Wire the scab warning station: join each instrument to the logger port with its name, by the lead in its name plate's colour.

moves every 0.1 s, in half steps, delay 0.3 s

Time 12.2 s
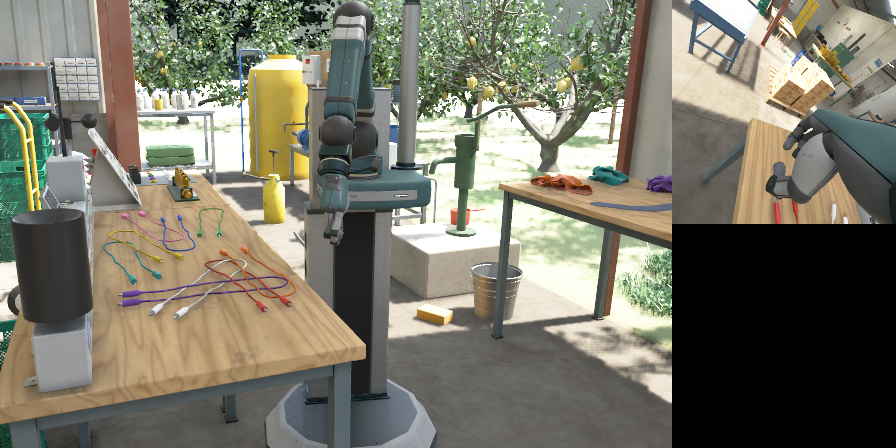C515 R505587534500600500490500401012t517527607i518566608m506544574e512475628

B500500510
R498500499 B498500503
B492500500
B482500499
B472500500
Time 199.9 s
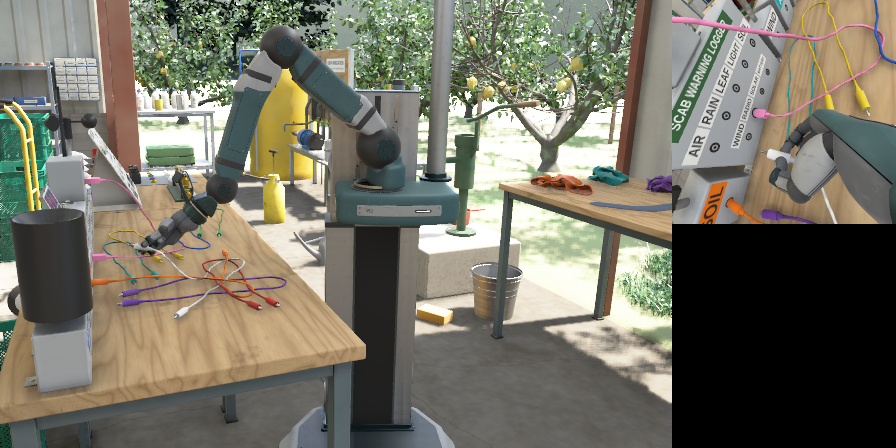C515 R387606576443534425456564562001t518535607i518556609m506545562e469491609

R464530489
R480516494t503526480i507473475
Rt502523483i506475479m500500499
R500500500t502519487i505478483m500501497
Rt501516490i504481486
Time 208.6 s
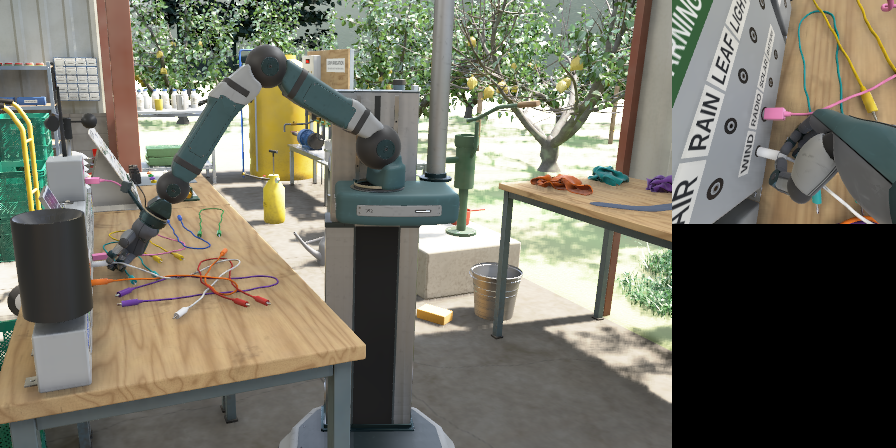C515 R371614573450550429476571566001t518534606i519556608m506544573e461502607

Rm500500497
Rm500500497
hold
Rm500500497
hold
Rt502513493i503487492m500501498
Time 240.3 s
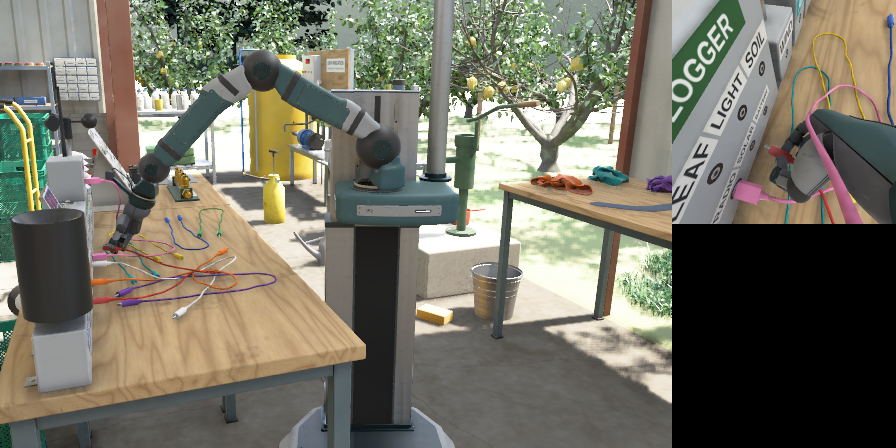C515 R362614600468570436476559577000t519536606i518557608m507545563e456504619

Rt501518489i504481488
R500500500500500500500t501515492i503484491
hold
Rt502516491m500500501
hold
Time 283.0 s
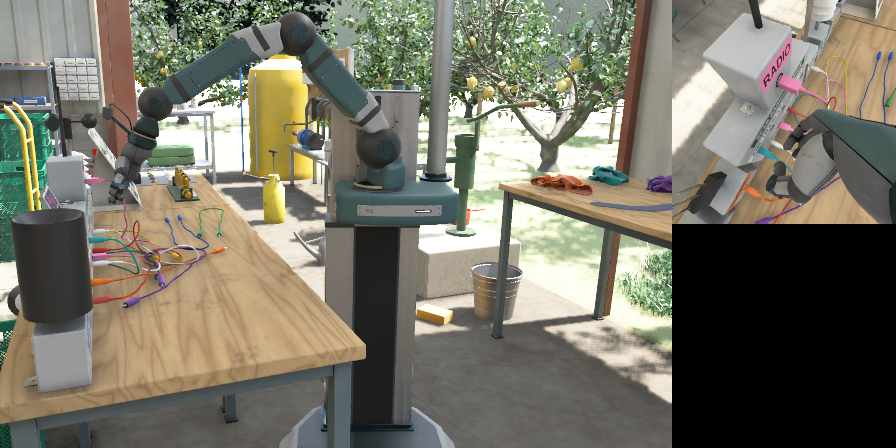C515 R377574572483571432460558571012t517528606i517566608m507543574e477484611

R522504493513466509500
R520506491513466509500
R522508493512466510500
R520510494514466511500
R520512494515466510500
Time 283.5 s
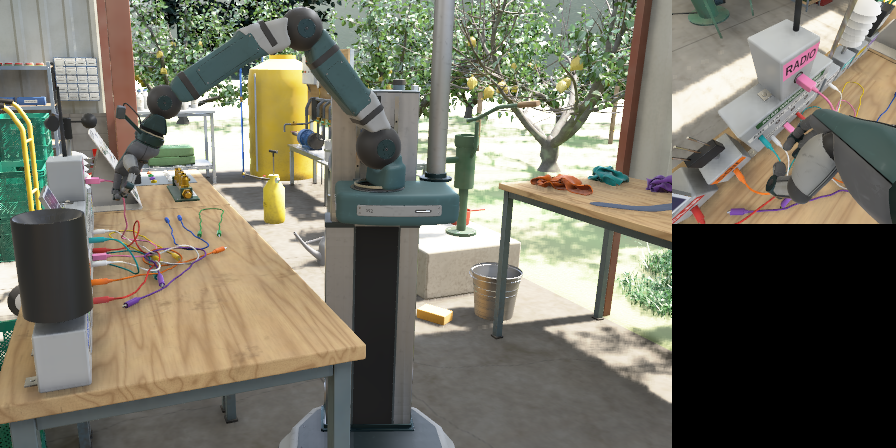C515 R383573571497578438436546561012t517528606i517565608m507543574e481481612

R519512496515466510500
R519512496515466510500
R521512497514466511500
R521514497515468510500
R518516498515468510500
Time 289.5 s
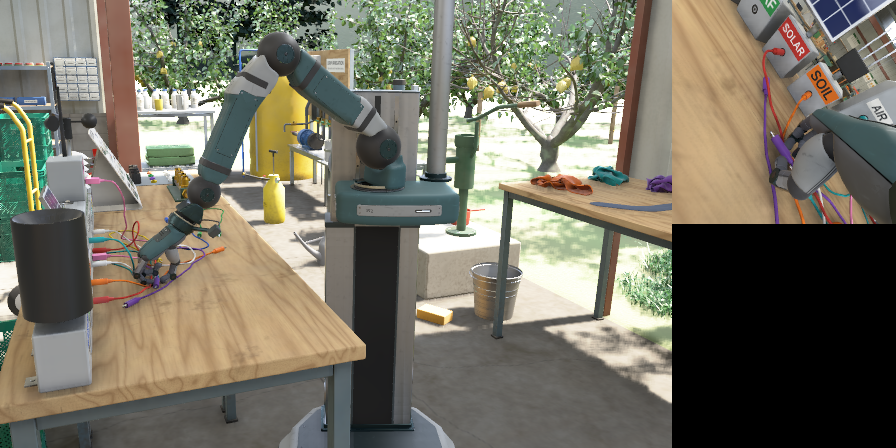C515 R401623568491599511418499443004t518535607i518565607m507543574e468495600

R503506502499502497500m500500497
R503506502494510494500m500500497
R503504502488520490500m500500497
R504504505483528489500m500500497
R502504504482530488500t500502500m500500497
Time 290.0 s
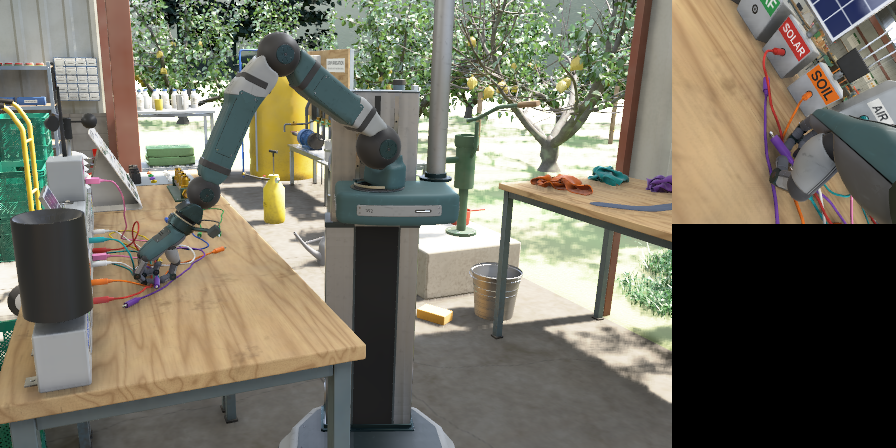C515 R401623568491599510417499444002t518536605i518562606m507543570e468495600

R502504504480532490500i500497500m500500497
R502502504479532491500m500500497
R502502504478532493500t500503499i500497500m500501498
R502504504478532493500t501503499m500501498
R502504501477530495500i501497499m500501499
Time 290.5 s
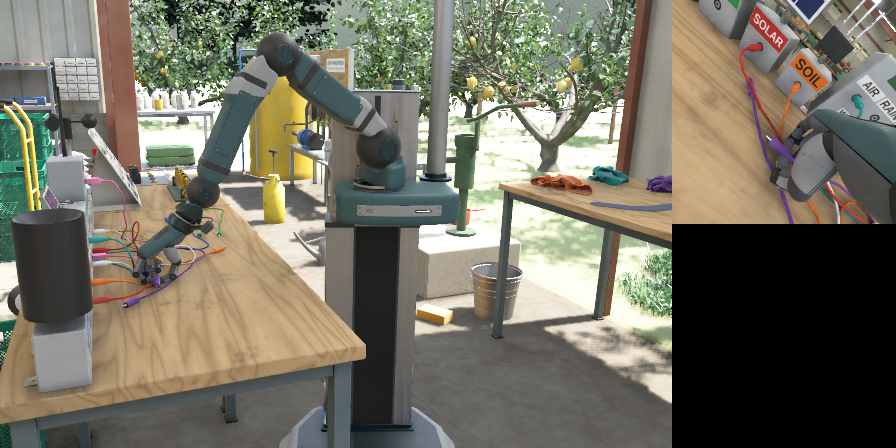C515 R401623567501600497407500464001t517537605i518562606m507544566e468495601

R502502501476530496500t501503499
R502502504475530498500
R502502504475530498500i500497499
R502502501474528500500
R502504501473528501500
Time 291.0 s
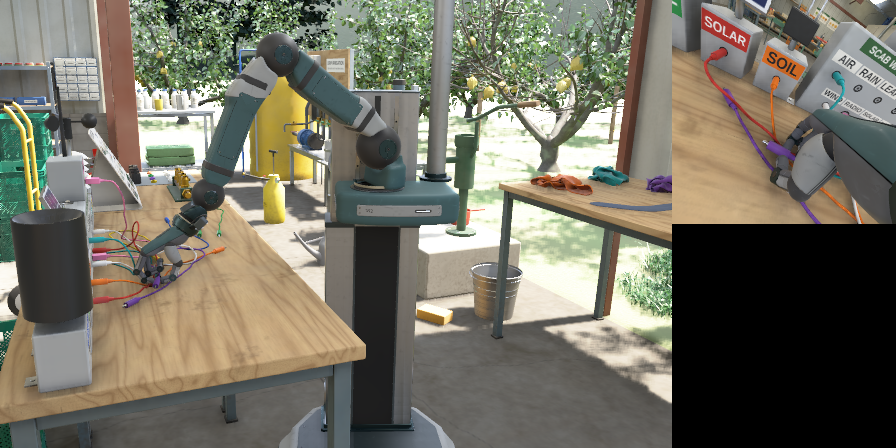C515 R402623567502597477401500490001t518537605i519561606m507545563e468495602

R502504501472526503500
R502502501471526505500
R502502501471524505500
R502504501470522506500
R502504501470520509500
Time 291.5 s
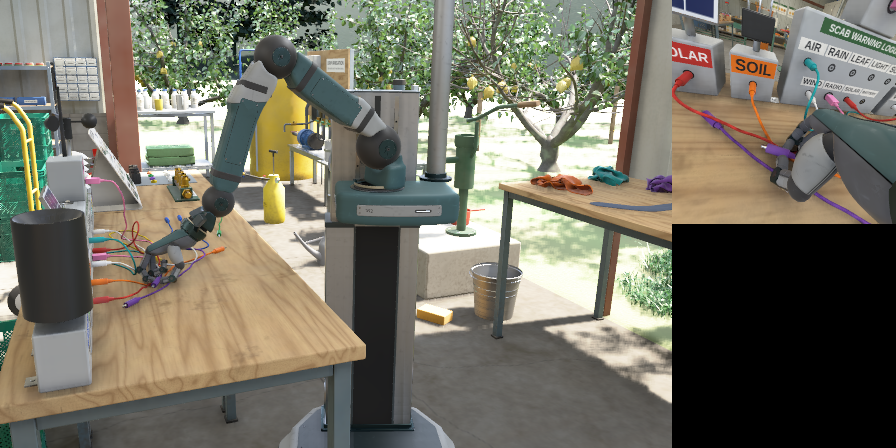C515 R401623566493589455401500515001t518537605i518561606m507545563e466497602

R502504501472518510500
R503506502481512507500
hold
R503506499
hold
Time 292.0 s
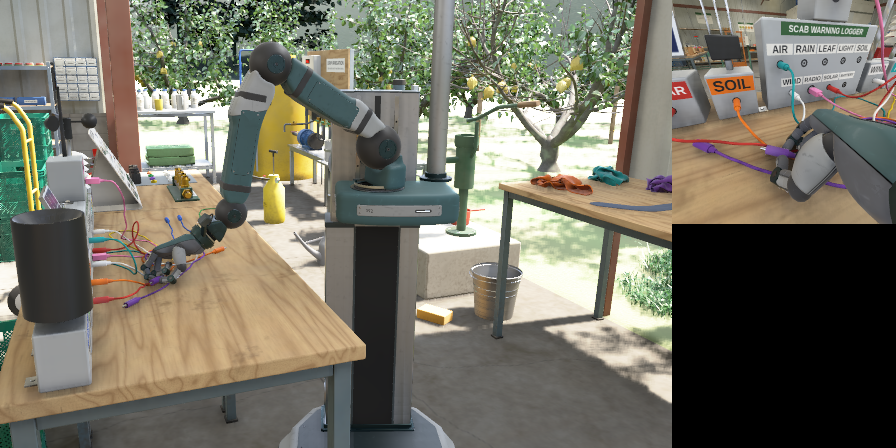C515 R401622566477574437406499533001t518537605i518561607m507545563e463501601

hold
R506494499
R507482500t502511494i502490495m500500502
R507468500t503520487i504481489
R507458500t505526480i506476482
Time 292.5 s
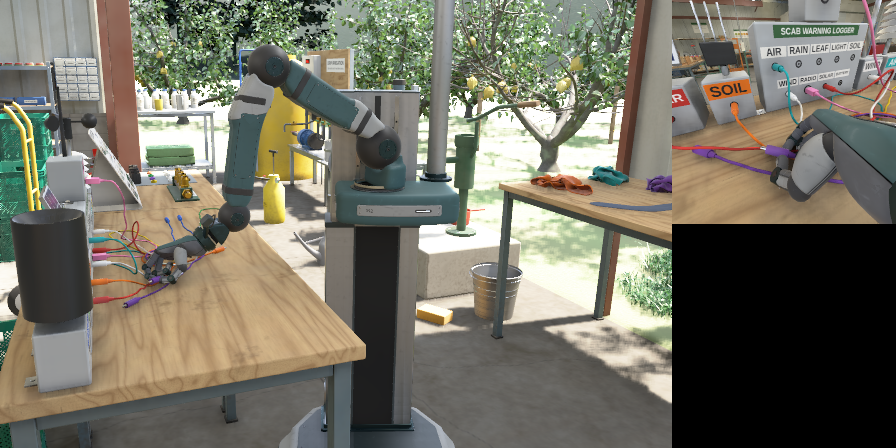C515 R401622566475572435406499535001t518537605i518561607m507545563e463502601

R506458502t504526480m500500499
R506464502t504526480i506476483
R504478501
hold
hold
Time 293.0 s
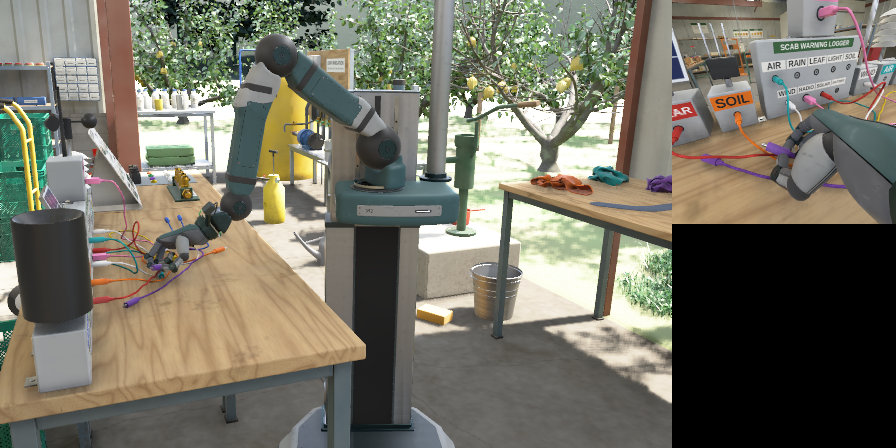C515 R403614566475572435406500535000t518539604i518559606m507545564e467495603

hold
hold
R513468509498502503500
R527438520496504507500
R541416532495504508500
R546416539494506506500
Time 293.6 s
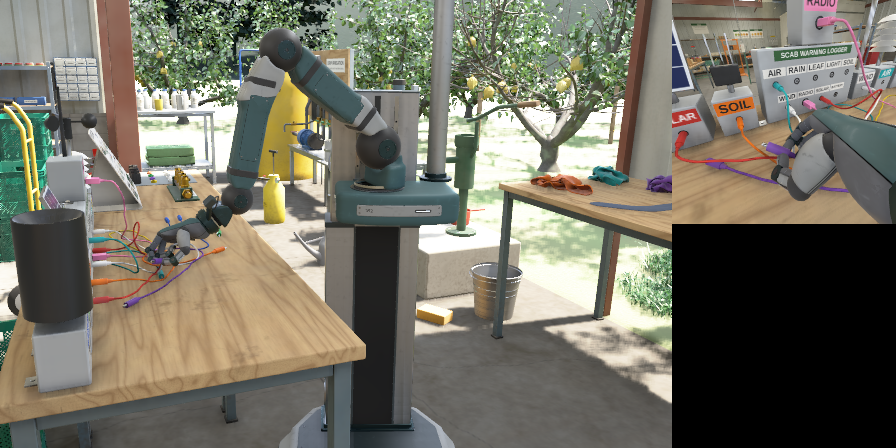C515 R403612566475572435406500535000t518539605i518560606m507545563e469493603

R531434551491514496500
R512456565489522488500
R490478570489526481500
R480494568489528476500
R475504565490528475500
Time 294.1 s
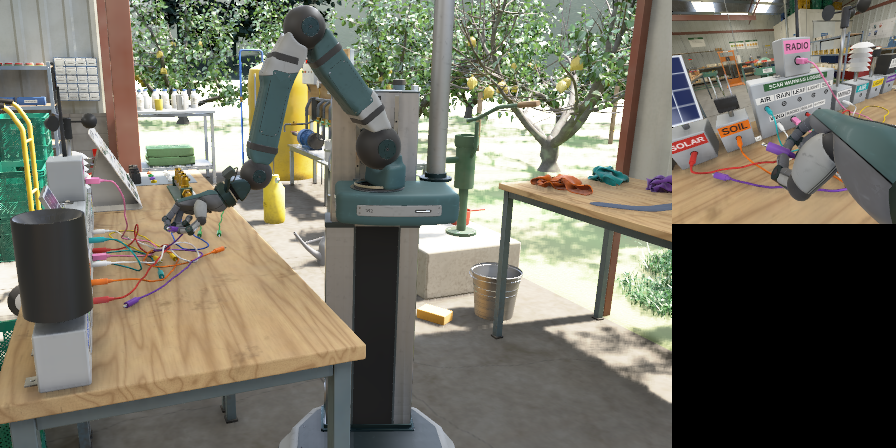C515 R412594575469567433409498541000t518539605i518560606m507545563e484479611

R475508565493528474500
R474508566492526476500
R475510567492528476500
R475510567492528476500
R476510566492528476500
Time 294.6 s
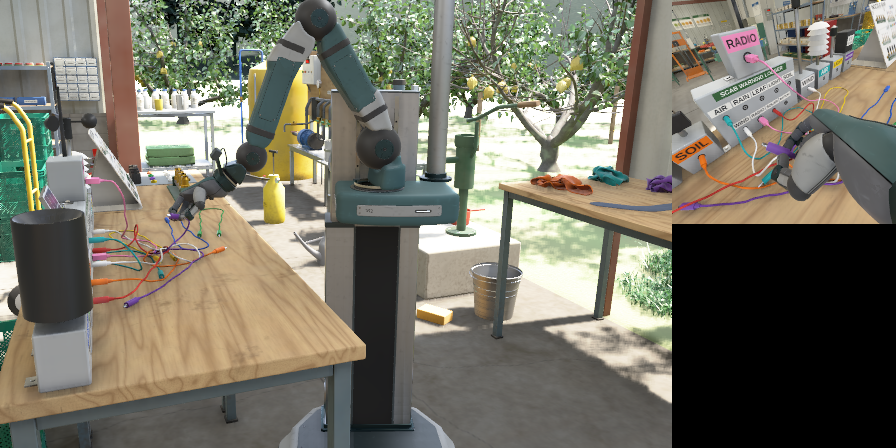C515 R407592591466567434423520560000t518539605i518560606m507545563e489475619

R475508565494528477500
R472508565494528477500
R466508564491528477500
R458510561491528477500
R439516553493524478500
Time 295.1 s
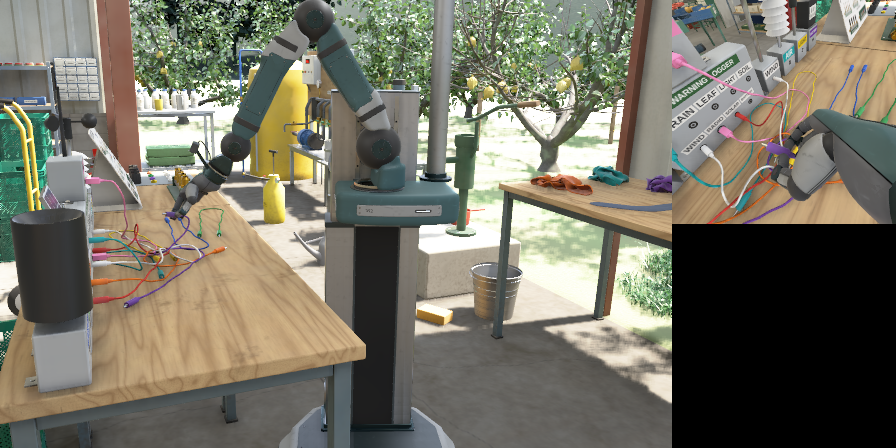C515 R401594607465570437446539574000t518539605i518560606m507545563e487475624

R419522540493520481500
R406532516494512487500
R403538492497504493500
R408542476499498497500
R414542470500496500500
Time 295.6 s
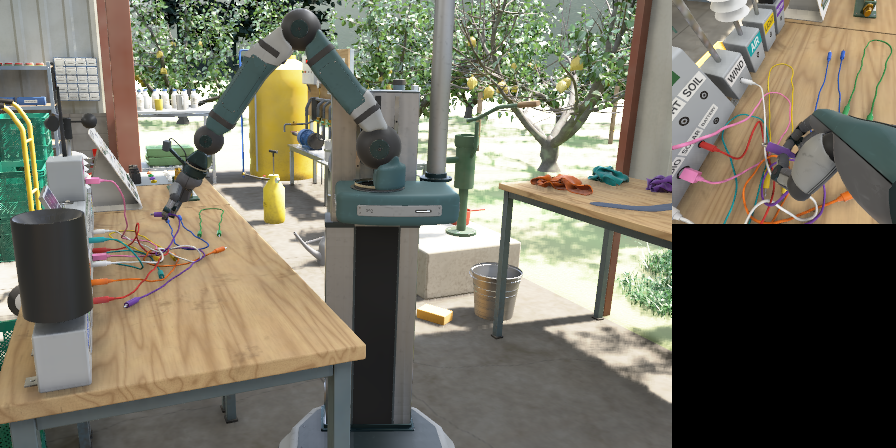C515 R388598620465572440472553580000t518539605i518560606m507545563e477482628

R426544471500496500500
R438542474500496500500
R454536479
R467528485501498503500t504526479i506475482m500500499
R484516492
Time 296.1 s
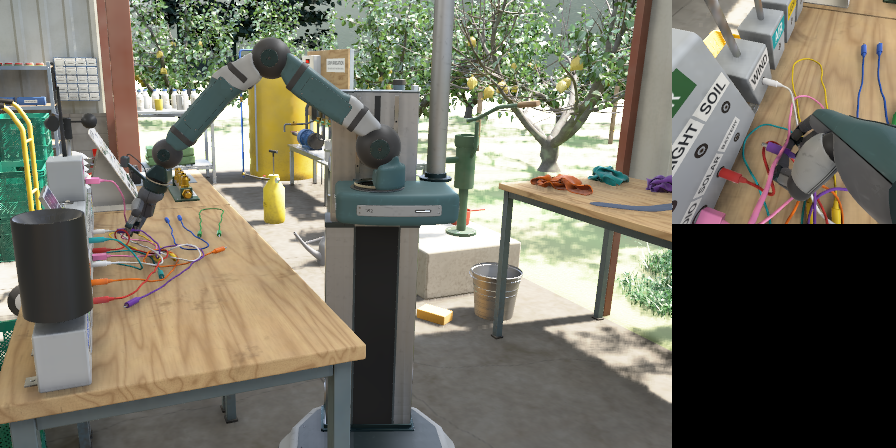C515 R365608615469573439475555579000t518539605i518560606m507545563e460499626

hold
R500500500500500500500
hold
hold
hold
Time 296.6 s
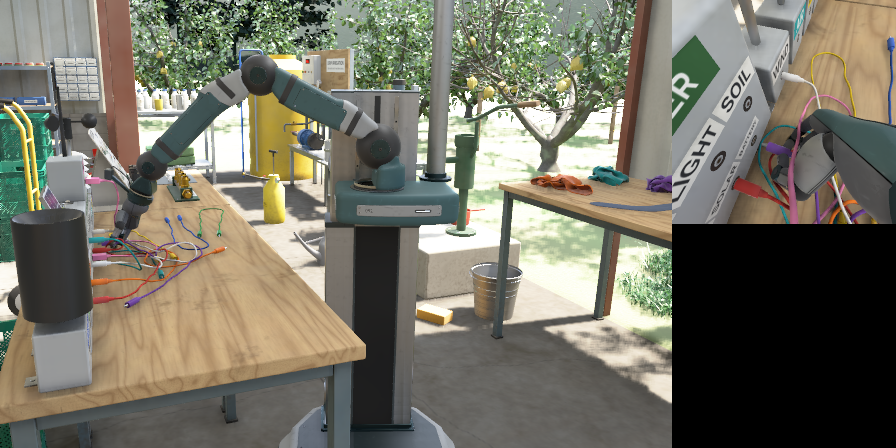C515 R358614612469573439473555579000t518539605i518560606m507545562e454507624

hold
R496500499
R491500499500498500500
R489500498
R491500496500498500500
R491500496
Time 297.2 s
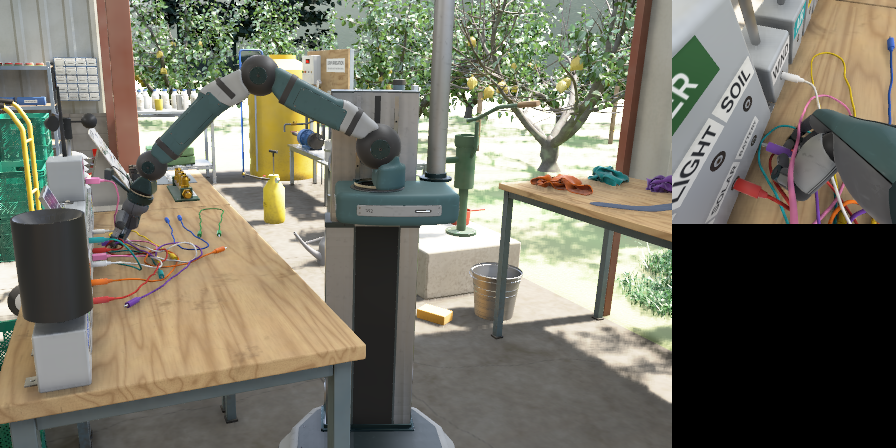C515 R358614612469573439473555579000t518539605i518560606m507545562e454507624

R492500497
R492500497
R492500497
R492500497
R492498497500498500500
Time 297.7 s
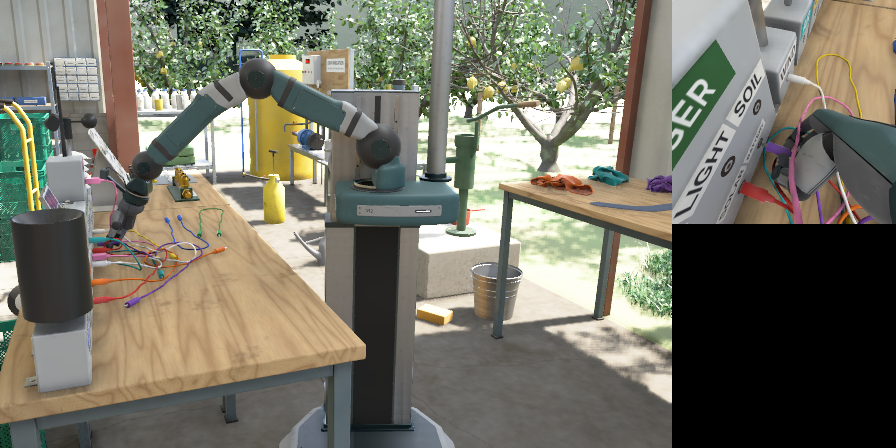C515 R355615611470573438472555579000t518539605i518560606m507545562e453509624

hold
hold
hold
hold
hold
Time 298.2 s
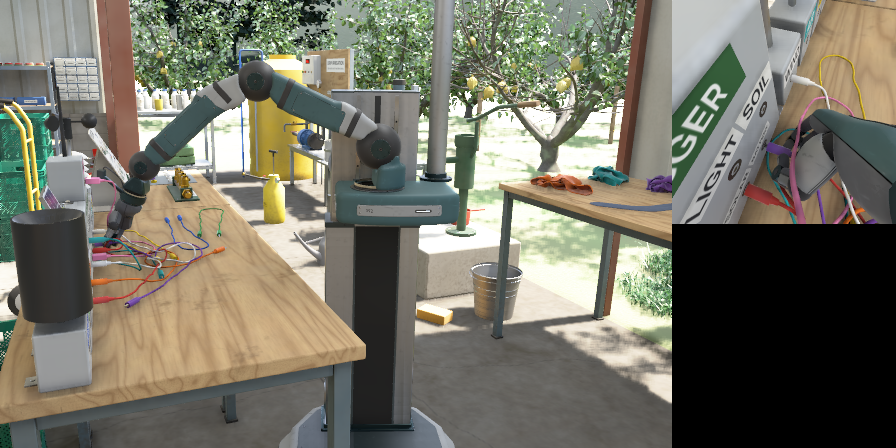C515 R354615611471573438472555579000t517540605i518560606m507545562e452510624

R495500497
R491500496
R489498495
R487498494
R485498493
R484500492
R485500493
R483498494
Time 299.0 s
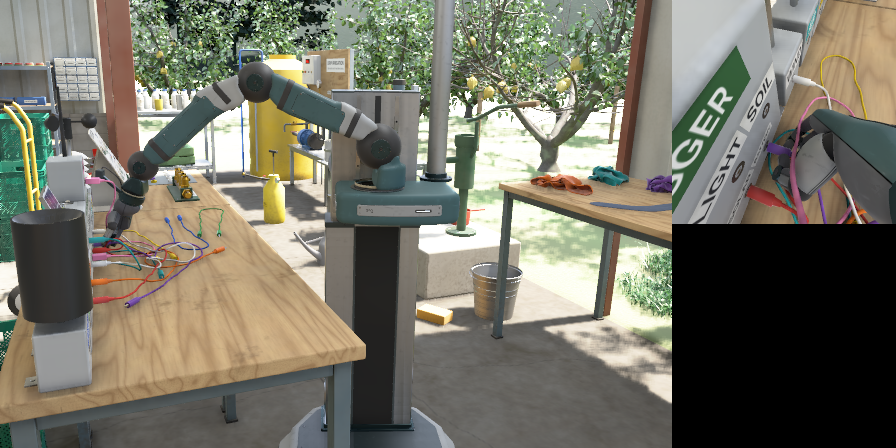C515 R353615610471573438472555579000t517540604i518560606m507545562e452511623

hold
hold
hold
R493500496t506523484i505476485m500500501
R498500499t505511494i503486493m500499505
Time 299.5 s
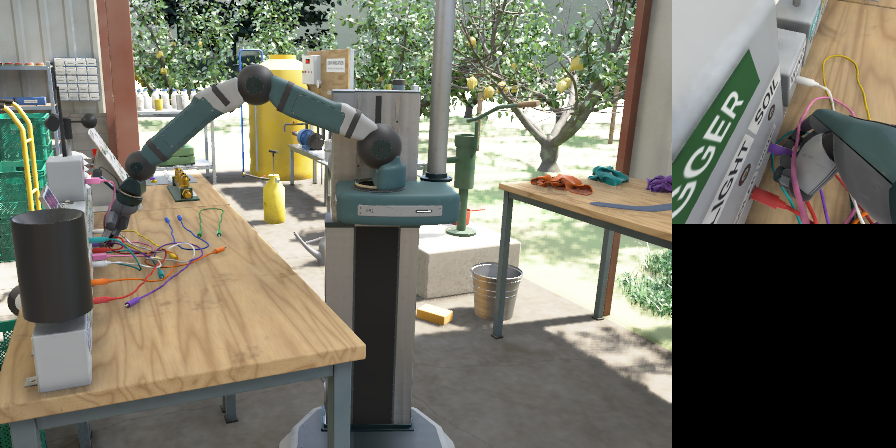C515 R352615610471573438473556579000t515540604i518560606m507545562e451513623

R500500500500500500500t503496502i500499500m500499509
Rt501490502i499505501m500501508
R498498499t501490502i499506501m500500506
R501496503t501491501i499505501m500499504
R507482514500502500500t501497500i500502500m499499504
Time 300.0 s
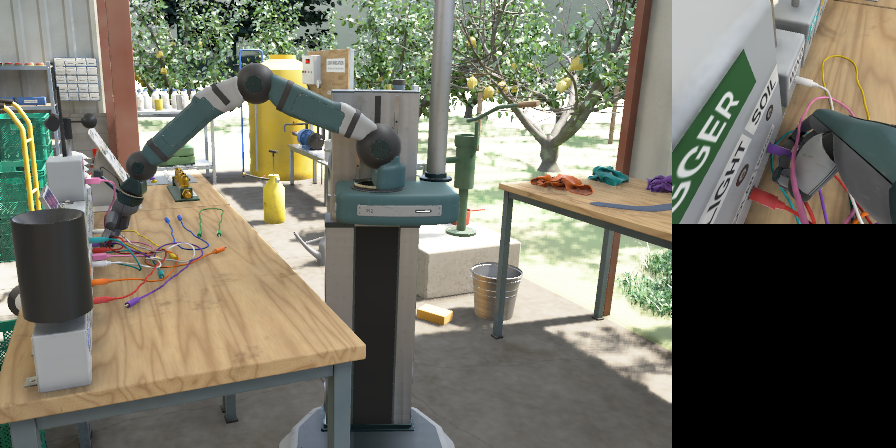C515 R352615610470573438473555579000t517538605i518560607m507544567e452512623

R519468529500504500500i500499500
R546464539500506500500t499502499m500501501
R575470542500506500500t500507497i501493497m500500498
R598480537500506500500t500501500i500499500m500500499
R607486529501504498500t500497501i500503501
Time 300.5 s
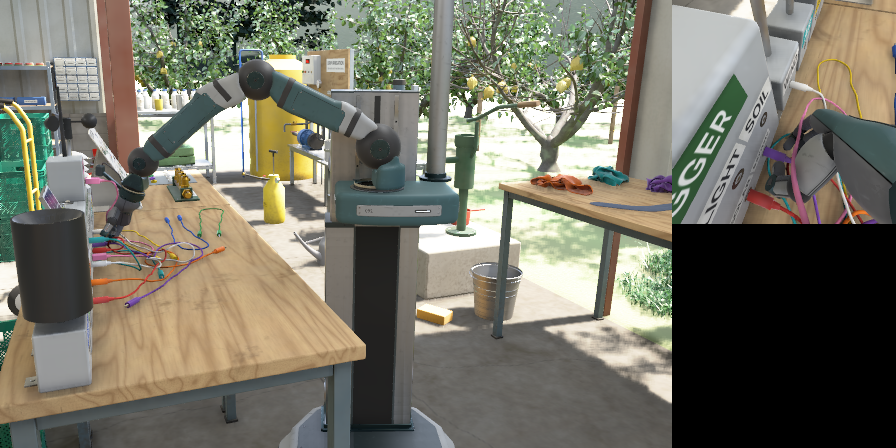C515 R353611613469573439474555579011t518528606i518566608m506543575e453508625

R611482517499504497500m500500501
R609472509
R604466491501498498500
R598464471501492498500
R583468442501486498500
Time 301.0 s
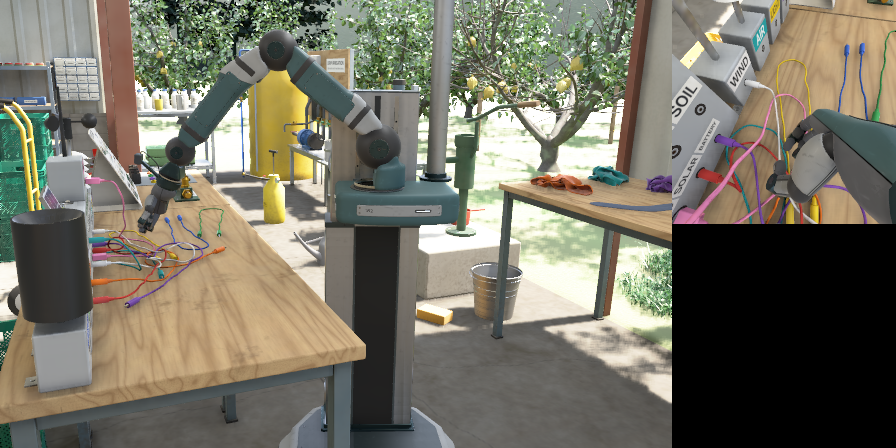C515 R377606621466573440478555580011t518528606i518565608m506543574e467490628

R568472418500482500500
R554476402500478500500
R549478396501476498500
R548480393499474497500
R546480392500474500500
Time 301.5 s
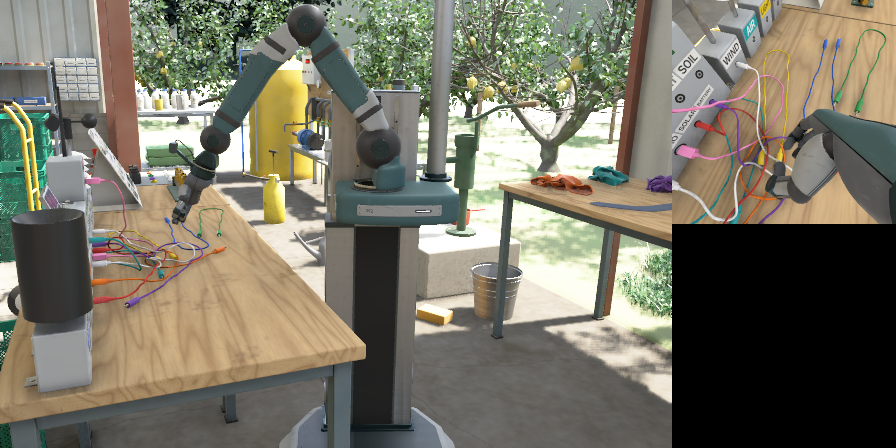C515 R400597612471573438472555578012t518527606i518566608m506543574e484477625

R548482393500474500500
R553482393500474500500
R559484395500472500500
R561484399500472500500
R566482402500474500500
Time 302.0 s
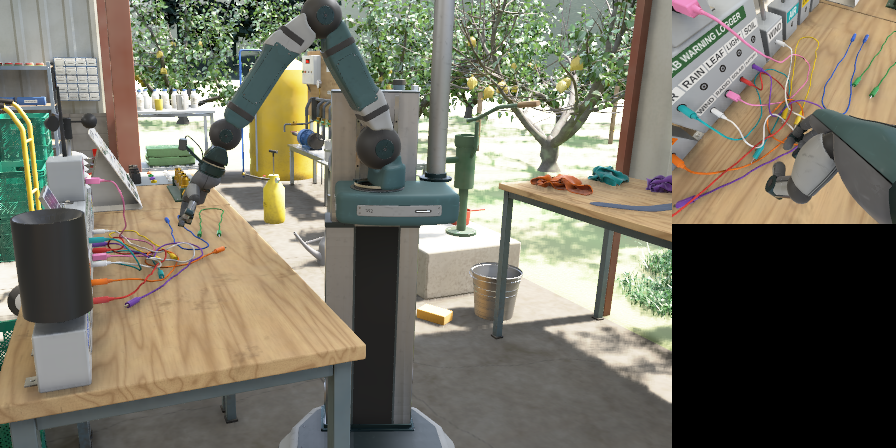C515 R412592587485573433455555571012t518527606i518566608m506543574e493473618

R571482405498474499500
R579484408500472500500
R581484412500472500500
R585484417500472500500
R589484422501472498500
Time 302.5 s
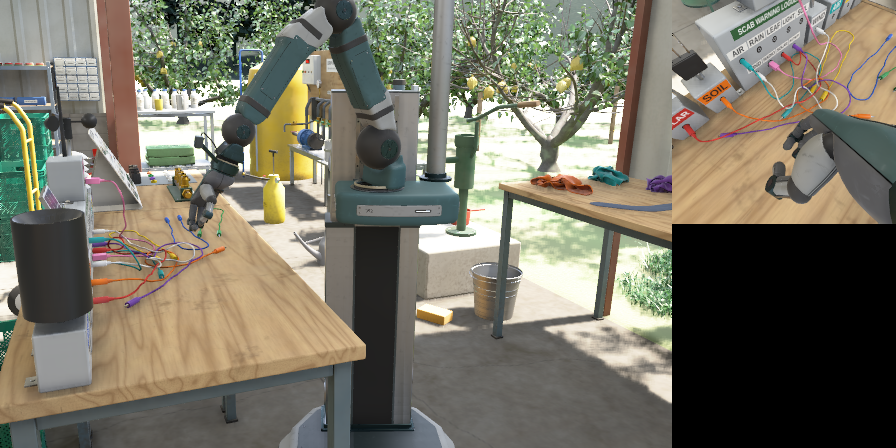C515 R429588563501573432440555558012t518527606i518566608m506543574e501471613

R594484425500472500500
R598484430500472500500
R601484437500472500500
R605486442500472500500
R606486447500472500500
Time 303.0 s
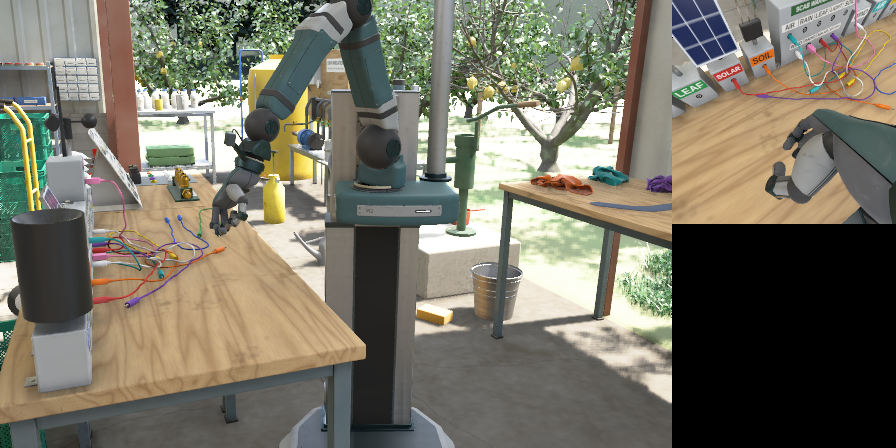C515 R450584544517573434428555542012t518527606i518566608m506543574e510468611

R608486451500470500500
R610488455500470500500
R608490455500470500500
R583500446500476500500
R546512437500484500500
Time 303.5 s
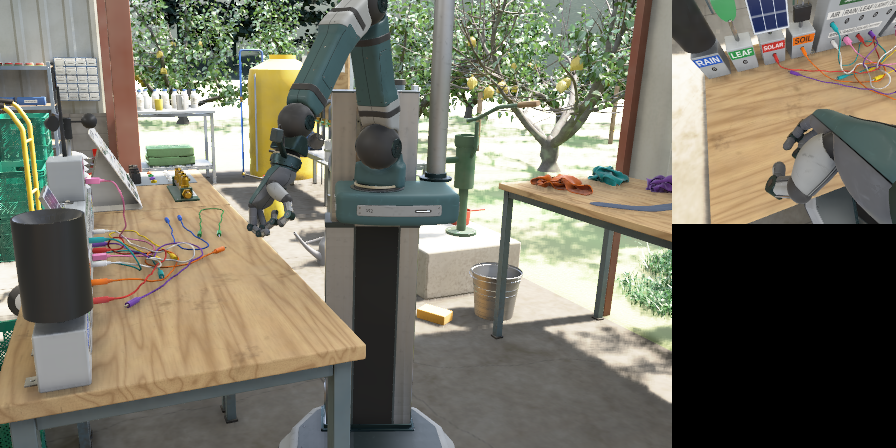C515 R476581531533573441420555523012t518527606i518566608m506543574e518467612

R497524438500496500500
R464528453500506500500
R466518475
R485506490
hold
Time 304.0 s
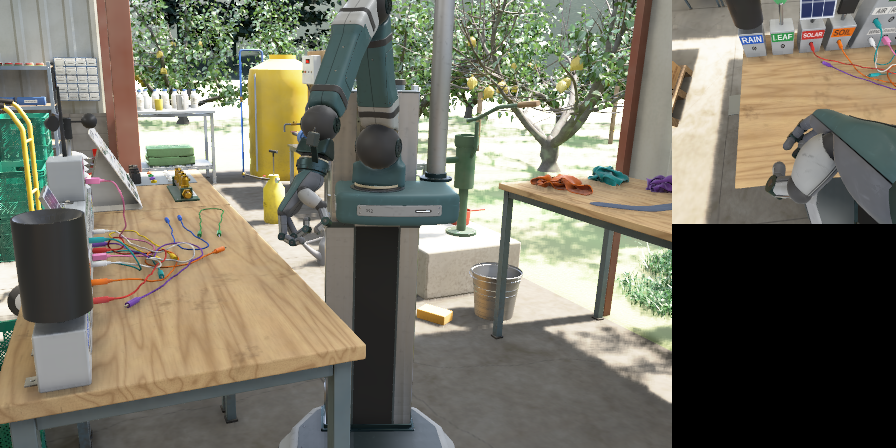C515 R491582519543573447417555509013t518527606i518566608m506543574e519468606

hold
hold
B500500496
B500500488
B500500478
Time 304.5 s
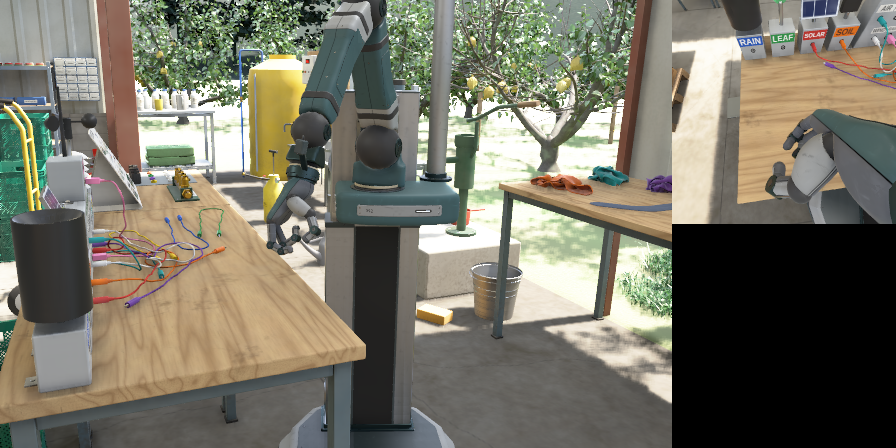C515 R486584515542573446417555511013t518527606i518566608m506543574e516470601

R497500501 B500500469
B500500460
B500500452
B500500445
R500500500500502500500 B500500438
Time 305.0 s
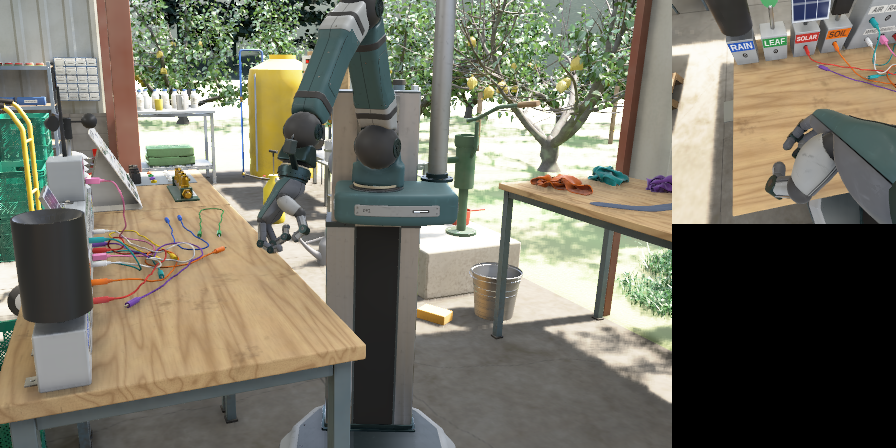C515 R480584518539573444418555515013t518527606i518566608m506543574e514470602

R499500502 B500500431
B500500426
B500500421
B500500418
B500500415
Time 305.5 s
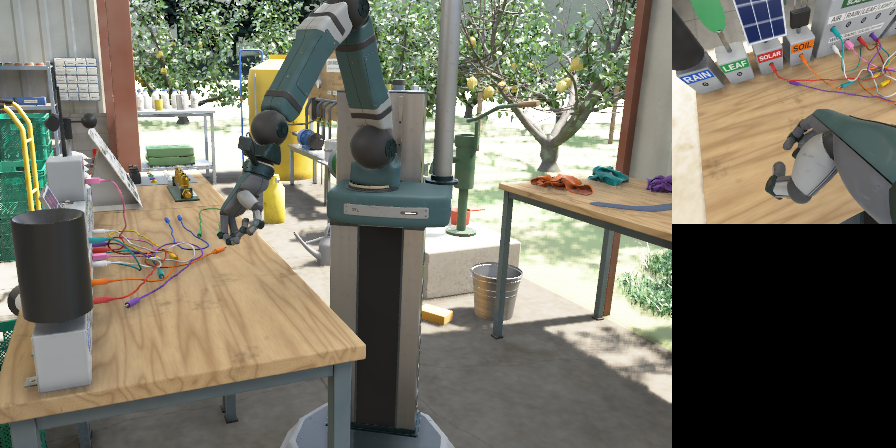C515 R455584530526573437423555532013t518527606i518566608m506543574e506470605

B500500413
B500500412
R499500502 B500500412
B500500413
B500500415
